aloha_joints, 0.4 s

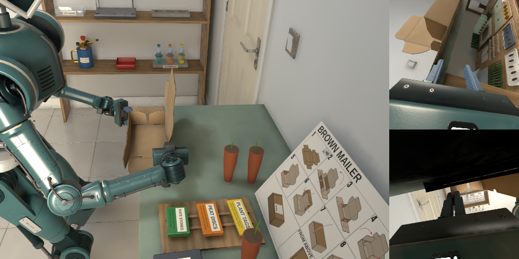R joints 27 22 -19 78 99 -81 102, 488 -85 885, -1 95 -30, -100 -1 1, 5. L joints -22 30 -2 92 140 -54 -25, 371 218 808, 61 -79 6, -2 -9 -100, 50. Torso joints 398. Base. Camera 412 -1056 1609, 14 82 -55, 99 -14 5
[-0.381, 0.528, -0.027, 1.611, 2.443, -0.949, -0.428, 0.45, 0.465, 0.388, -0.331, 1.369, 1.726, -1.417, 1.777, 0.05, 0.398, 0.000, 0.000, 0.000]

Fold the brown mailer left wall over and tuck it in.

[-0.467, 0.710, 0.017, 1.867, 2.365, -0.735, -0.298, 0.45, 0.464, 0.388, -0.330, 1.370, 1.725, -1.416, 1.776, 0.00, 0.398, 0.000, 0.000, 0.000]
